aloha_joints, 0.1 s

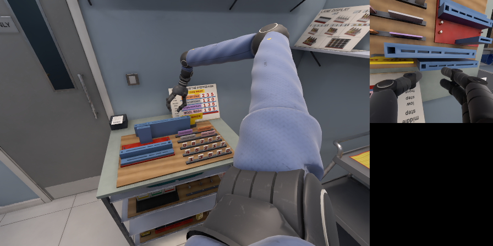R joints -33 115 15 82 -56 38 49, 732 -737 1037, 19 30 -93, 52 78 36, 43, tips 0 -33 176, 15 32 178, -15 32 178. Torso joints 681. Base. Head -51 33. Camera 110 -79 1516, 52 -65 -56, -78 -62 0
[-0.570, 2.013, 0.260, 1.439, -0.972, 0.671, 0.859, 0.28, 0.000, -0.033, 0.176, 0.015, 0.032, 0.178, -0.015, 0.032, 0.178, 0.681, 0.000, 0.000, 0.000, -0.897, 0.582]

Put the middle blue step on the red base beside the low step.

[-0.621, 1.993, 0.269, 1.447, -0.921, 0.639, 0.869, 0.28, 0.000, -0.033, 0.177, 0.015, 0.032, 0.178, -0.015, 0.032, 0.178, 0.681, 0.000, 0.000, 0.000, -0.897, 0.582]
